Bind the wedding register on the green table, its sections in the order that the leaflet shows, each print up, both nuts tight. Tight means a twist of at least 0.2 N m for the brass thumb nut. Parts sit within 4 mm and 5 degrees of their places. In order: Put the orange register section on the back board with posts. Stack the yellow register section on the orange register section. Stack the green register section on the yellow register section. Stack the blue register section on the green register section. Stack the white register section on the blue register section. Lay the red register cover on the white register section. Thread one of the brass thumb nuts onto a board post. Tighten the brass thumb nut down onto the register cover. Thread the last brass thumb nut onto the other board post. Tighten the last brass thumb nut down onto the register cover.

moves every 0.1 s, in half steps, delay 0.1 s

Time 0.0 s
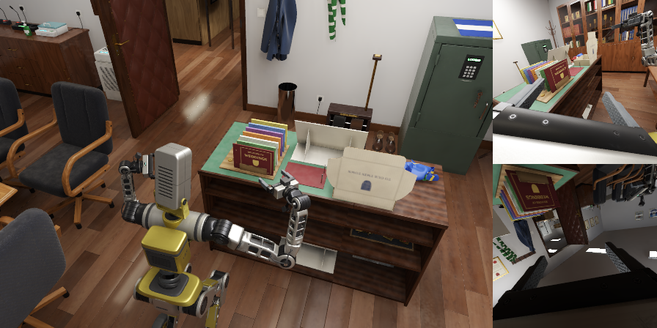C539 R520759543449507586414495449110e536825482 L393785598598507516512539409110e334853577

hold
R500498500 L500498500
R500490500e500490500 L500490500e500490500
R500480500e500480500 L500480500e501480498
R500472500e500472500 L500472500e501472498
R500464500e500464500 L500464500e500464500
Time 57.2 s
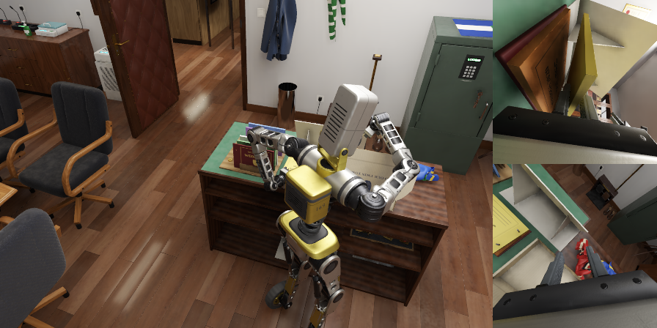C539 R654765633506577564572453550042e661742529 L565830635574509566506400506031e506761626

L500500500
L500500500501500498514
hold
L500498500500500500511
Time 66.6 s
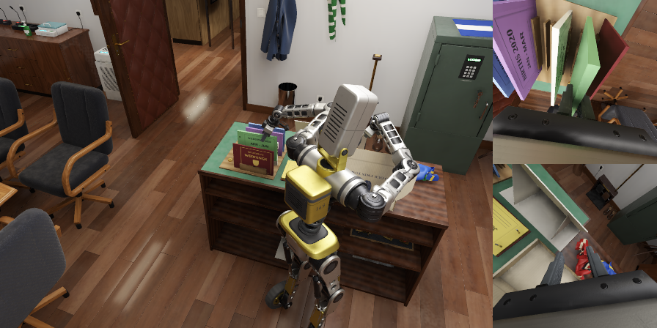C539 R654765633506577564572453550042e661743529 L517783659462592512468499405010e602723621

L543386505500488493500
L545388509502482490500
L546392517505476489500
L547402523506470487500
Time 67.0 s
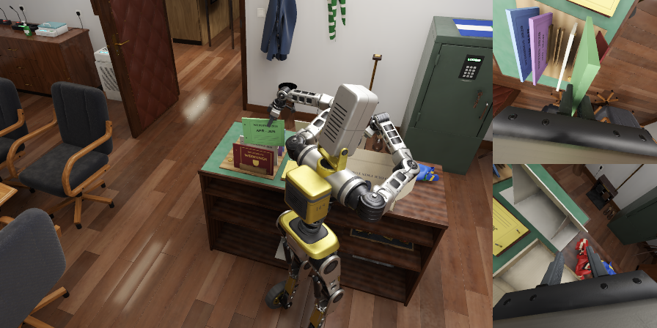C539 R654765633506577564572453550042e661742529 L525762660467594508479501402010e603714615

L549414524505464486500e488472496
L546430517506458487500e486476500
L540448508505456489500e493488500
L536464498503454492500e497498501
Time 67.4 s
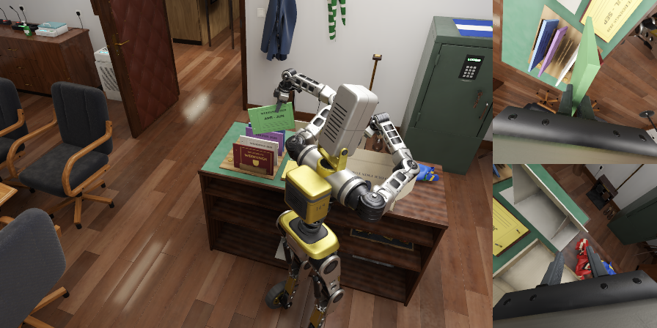C539 R654765633506577564572453550042e661742529 L536744664475597503509506401010e601709615

L531476487503454495500
L528484481502454497500
L526490477499452497500
L521498473499452497500e510504492
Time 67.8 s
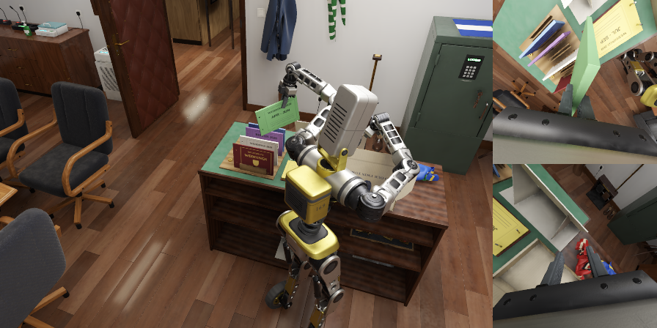C539 R654765633506577564572453550042e661743529 L543739661480598497544506410010e602711615

L520504470502452497500e510484478
L517510468501454496500e508476474
L514516469499454494500e506490485
L510526471500454490500e504496491
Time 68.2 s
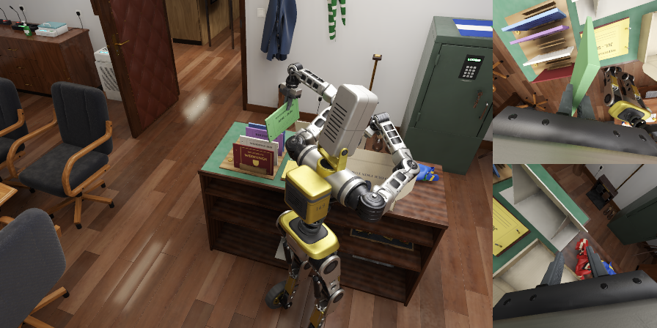C539 R654765633506577564572453550042e661743529 L547742653487599490577504436010e604708611

L508538474502456487500e500490493
L502550477503458482500e494490501
L495560479503462475500
L490570483506466470500
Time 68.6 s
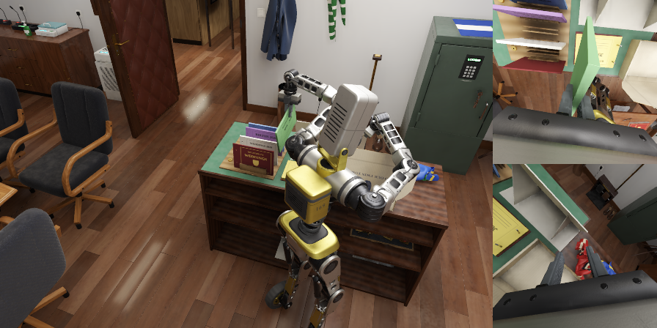C539 R654765633506577564572453550042e661742529 L548751649502599489592494461010e603707612

L487576484511470466500
L488576482513474463500
L488572482513476463500e445482537
L491566482516476463500
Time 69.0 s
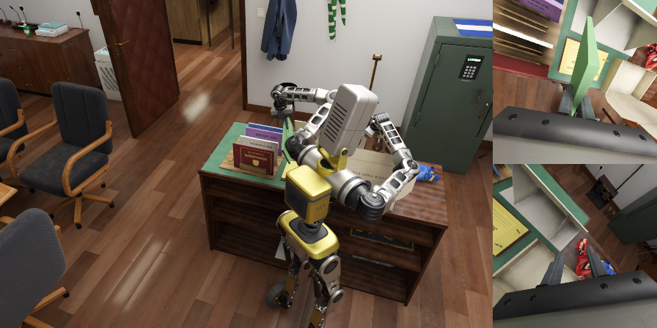C539 R654765633506577564572453550042e661743529 L545771645533594504593468482010e594705619

L498558479518476464500
L502550477519478465500
L506540477521478463500
L512532479521478463500
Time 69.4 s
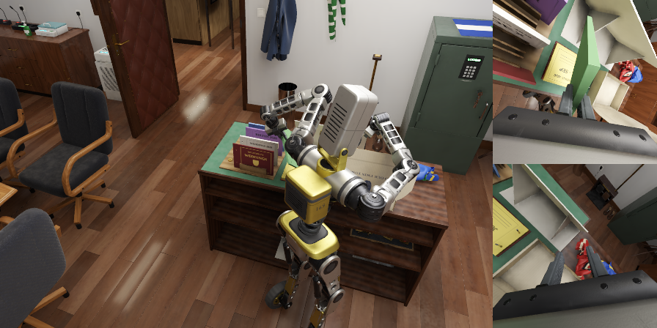C539 R654765633506577564572453550042e661743529 L545783640556579526583445491010e576702628

L518528481521478463500
L524526480519476465500
L527524482519476465500
L533522484519476465500e373524514
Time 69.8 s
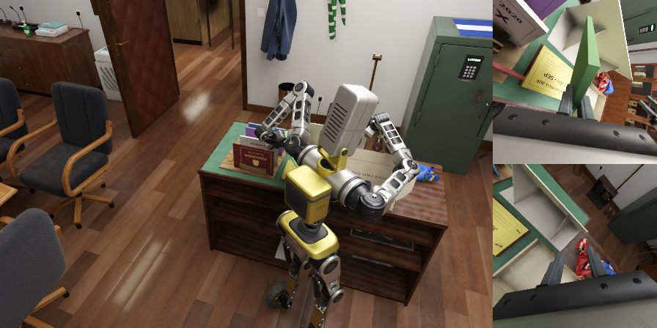C539 R654765633506577564572453550042e661743529 L549788636566559545568427495010e554705635

L540526488518476464500e367542510
L546530490515476461500
L549534495513476460500
L546540500508478460500
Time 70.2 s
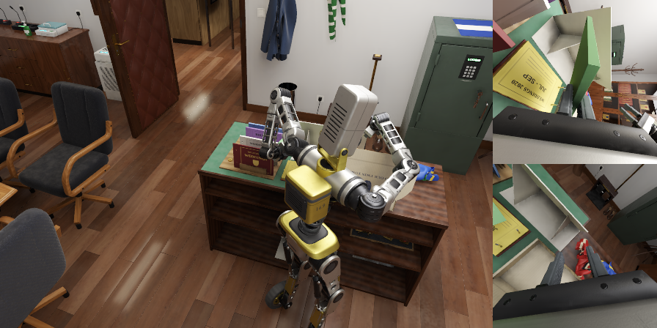C539 R654765633506577564572453550042e661742529 L559795634569533565546412496010e527720637

L537550503504482456500
L525562505501490457500
L513576502497498459500
L504578498496504468500
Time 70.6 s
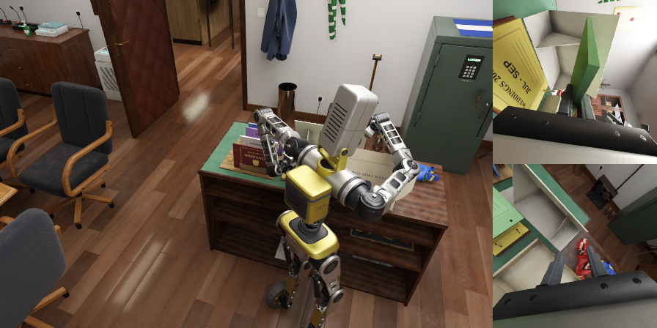C539 R654765633506577564572453550042e661742529 L566807635567509573516401498010e510747632

L496570495496504478500
L496552495497504486500
L498530496
L498512499499500497500
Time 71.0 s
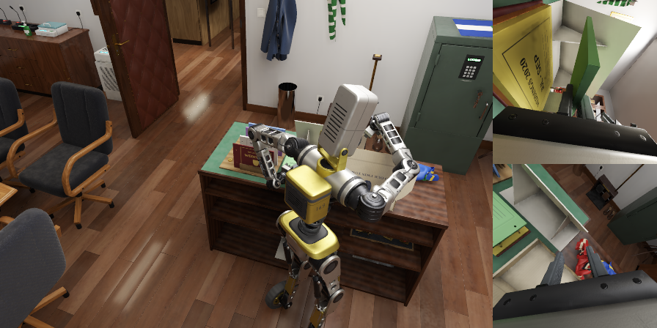C539 R654765633506577564572453550042e661742529 L566821634570501571501400500010e507760626

hold
L500500500
hold
hold
L499500502502500497500
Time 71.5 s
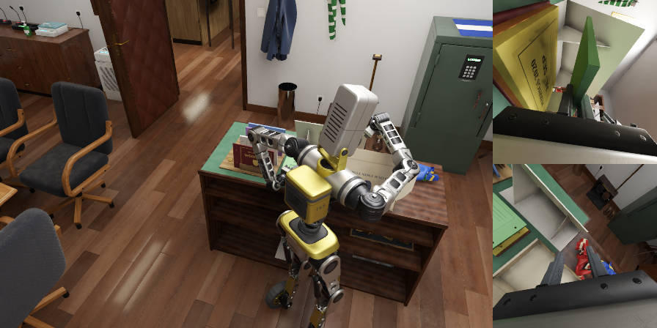C539 R654765633506577564572453550042e661742529 L566823634570501571500400501010e507760626

L497504501502502497500
L497508501504502498500
L498508499
L500508500
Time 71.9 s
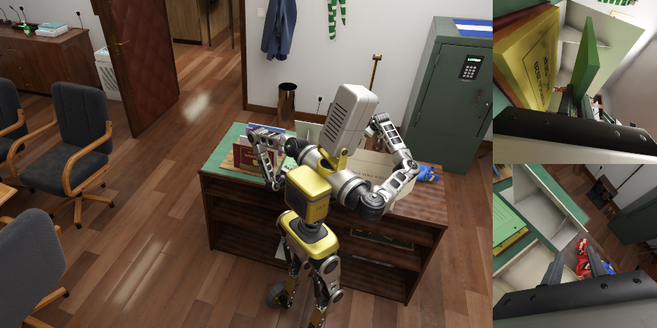C539 R654765633506577564572453550042e661742529 L565824634571499571499400499010e506762625

L500508500
L500508500
L500508500498500499500
L500506500497500501500
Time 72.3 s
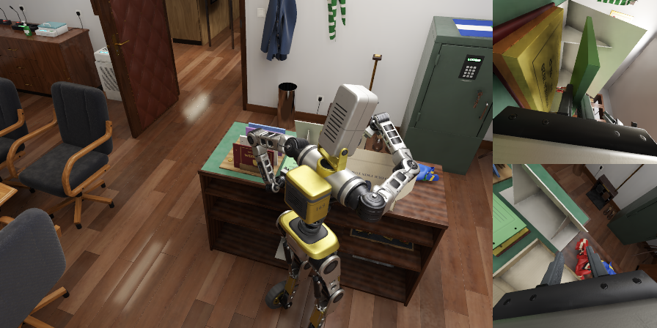C539 R654765633506577564572453550042e661742529 L565826634571499571499400500010e506764624

L500506500498500503500
L500504500
L500504500499500502500
L500506500498500503500
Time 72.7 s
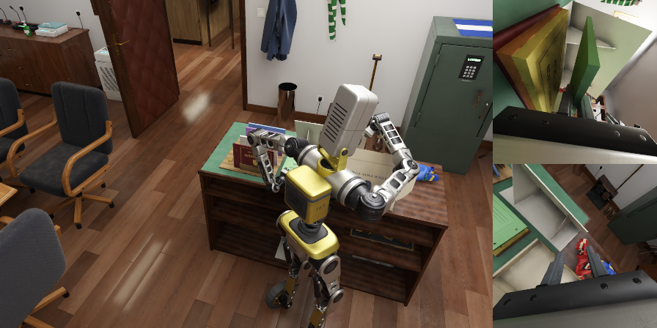C539 R654765633506577564572453550042e661742529 L565828634571502571501400502010e506763625

L500506500498500503500
L500506500498500503500
L500508500497500505500
L500510500495500507500
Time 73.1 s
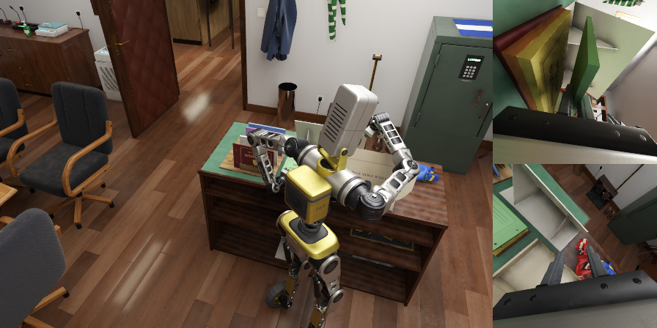C539 R654765633506577564572453550042e661742529 L565829634571505571503400504010e506763625

hold
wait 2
L502500501502500504500
L502498501505500503500
L504496501
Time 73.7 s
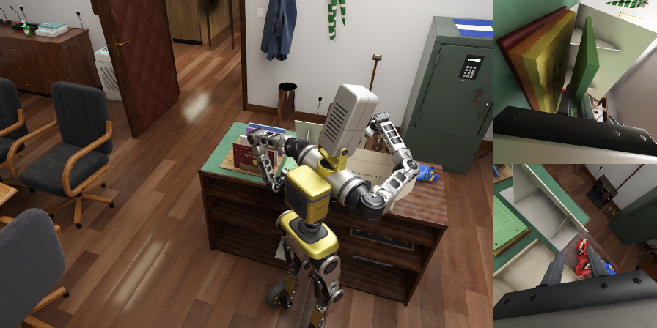C539 R654765633506577564572453550042e661743529 L565829635571506571503400505010e506763625

L504498501
L502498501501500498500
hold
L500500500
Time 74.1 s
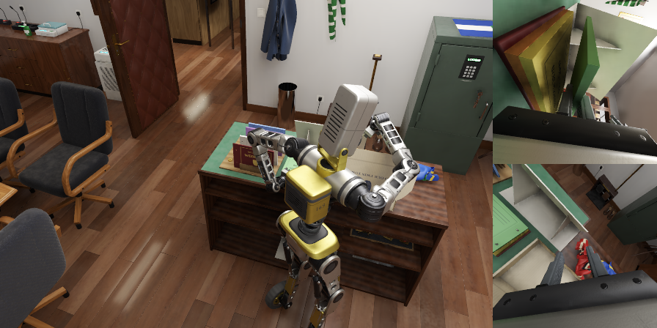C539 R654765633506577564572453550042e661742529 L566829635570507571505400504010e506763625

L500502500498500499500
hold
L500498500500500500500
hold
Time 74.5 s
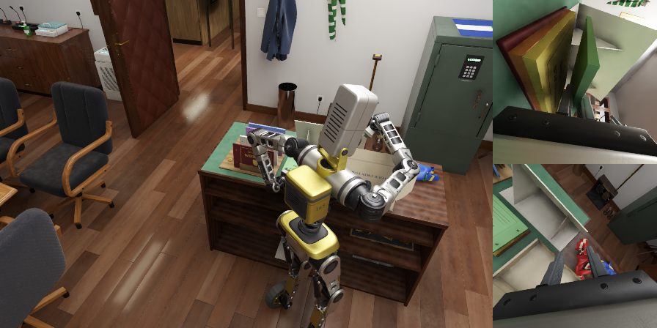C539 R654765633506577564572453550042e661742529 L566830635570508571505400506010e506763625

hold
L498498499501500498504
hold
L500500500500500500510
L502500501500500500505
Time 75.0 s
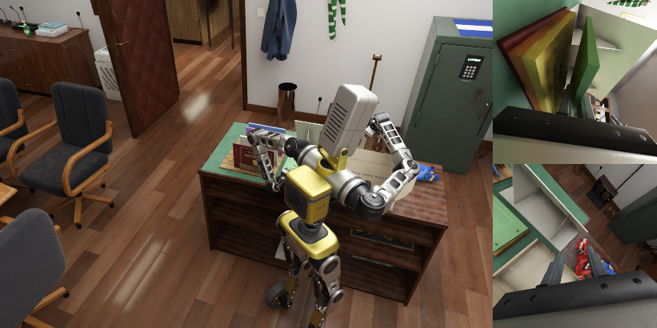C539 R654765633506577564572453550042e661742529 L565830635570508571506400506020e506763625

hold
hold
L500498500501500498513
hold
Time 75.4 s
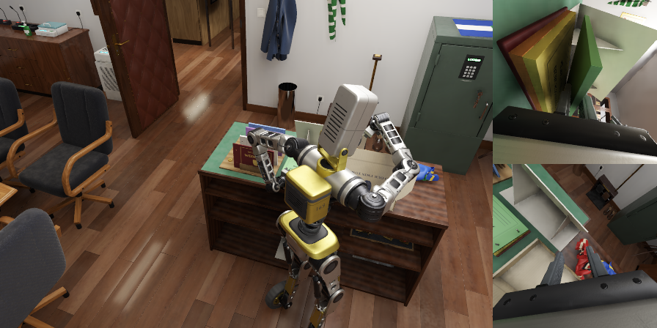C539 R654765633506577564572453550042e661742529 L565830635570508571506400506015e506763625

hold
hold
L500500500500500500509
hold
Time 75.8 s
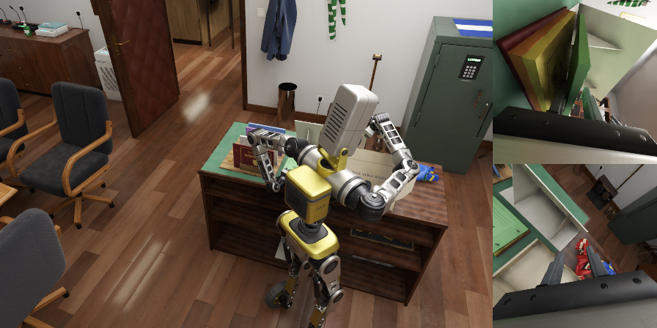C539 R654765633506577564572453550042e661742529 L565830635570508571505400506038e506763625

L497500498500500500503
L491498492
L484498484
L477500477
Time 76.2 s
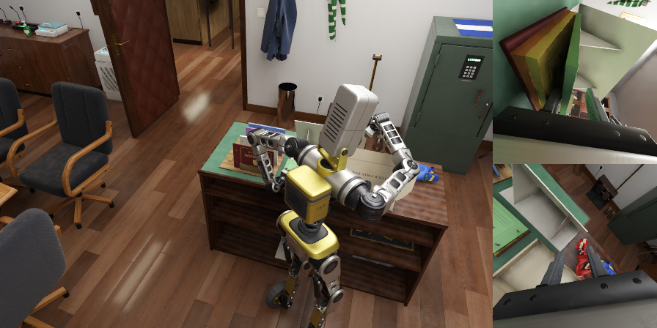C539 R654765633506577564572453550042e661742529 L564830633570508570505400506041e506763625

L472500471
L468500468
L467496467
L473484472498500503500
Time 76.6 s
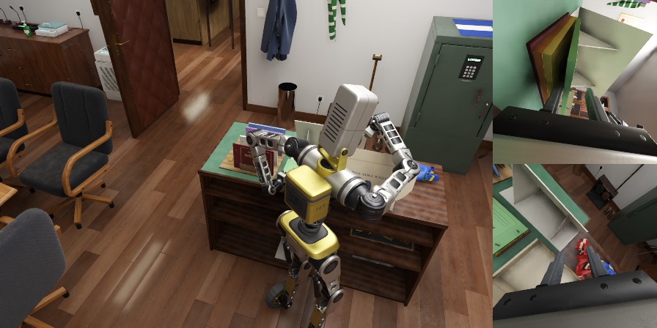C539 R654765633506577564572453550042e661742529 L557830626571508570505400506041e504764623

L484472481495500507500
L500466500494500508500
L518466520492500509500
L530480530493500507500
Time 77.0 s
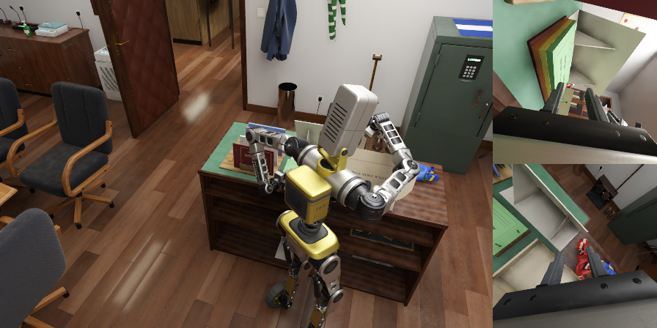C539 R654765633506577564572453550042e661742529 L556824625570515570510401510041e506755627

L535498534494500505500
L528516529
L518528520
L509526508
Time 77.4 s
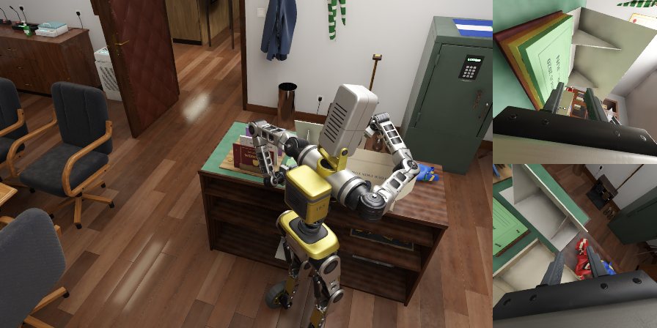C539 R654765633506577564572453550042e661742529 L563825632569519569514402514041e508754629

L502518501
L497500498499500502500
L495482494498500503500
L489464488497504505500
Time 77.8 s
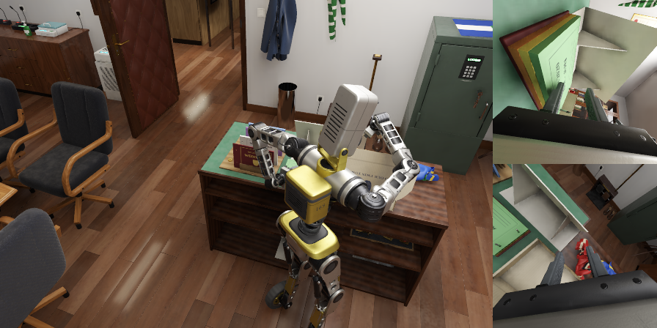C539 R654765633506577564572453550042e661742529 L563826632569520569514402514041e508754629

L483452483499508509500
L477452477500518514500
L472460471504526519500
L470468467507534522500
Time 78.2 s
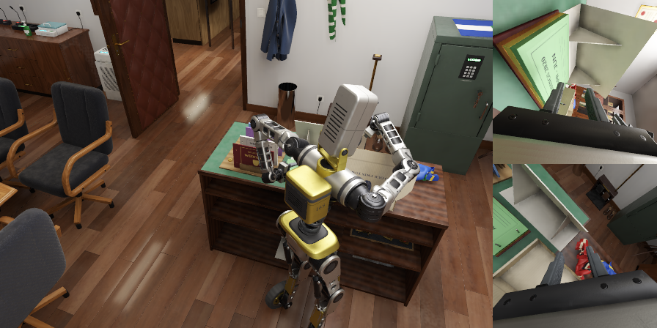C539 R654765633506577564572453550042e661742529 L558817628574527562525404513041e513740634

L467474467507538525500
L467476470509540526500
L469474474509542526500
L474468482507542525500e564448517
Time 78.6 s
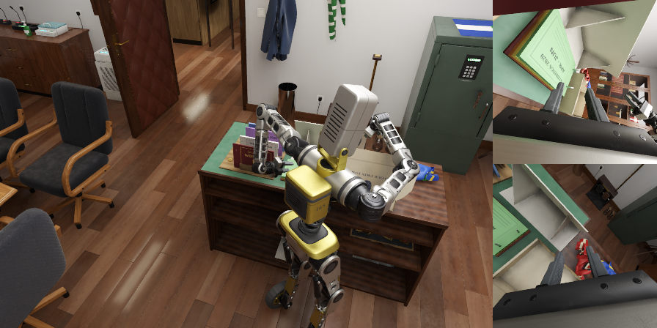C539 R654765633506577564572453550042e661742529 L551811621582539541544410497041e522728637

L480464491507542525500
L487462501507542525500
L492458509507542525500
L497458518507540525500
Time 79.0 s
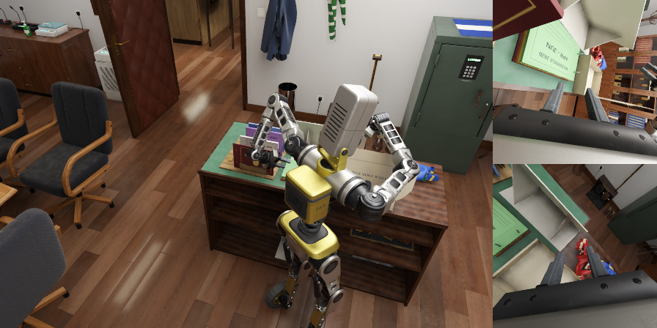C539 R654765633506577564572453550042e661742529 L547802619582554516557421476041e541716639

L500460524510540524500
L501462530512540525500
L501466537511540527500
L501472544511540527500
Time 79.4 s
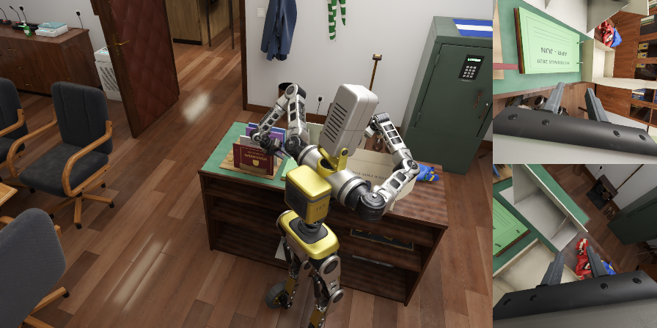C539 R654765633506577564572453550042e661742529 L547793625572569497560436451041e562705634

L499478550512540525500
L496484555512538525500
L494488561511538527496
L493490566512538528500
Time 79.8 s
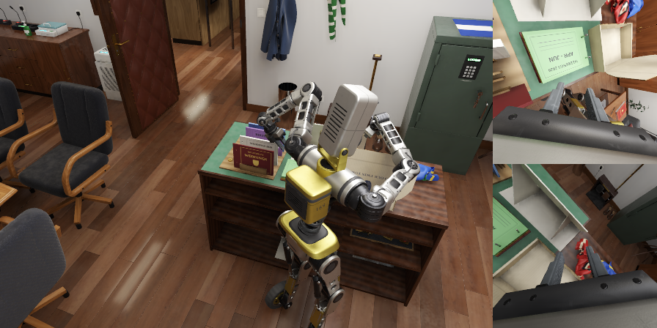C539 R654765633506577564572453550042e661742529 L546789637553583484553453429041e577703629

L493492570513538526496
L490494574513538526500
L488496574512538528500e528518495
L488496577514538529500e522518496
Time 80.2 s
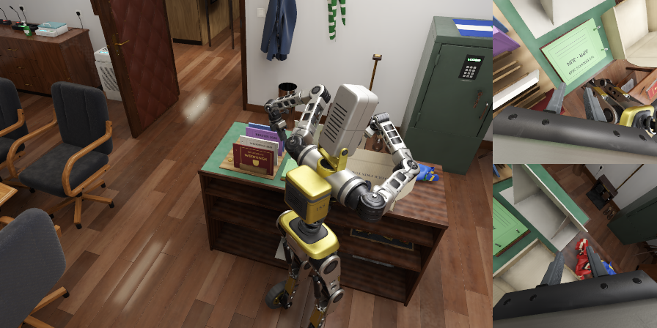C539 R654765633506577564572453550042e661742529 L544787653528594480537470412034e584707627

L487496579515538527500
L487496579514538529500
L486496580514538529500
L488494581515538527500
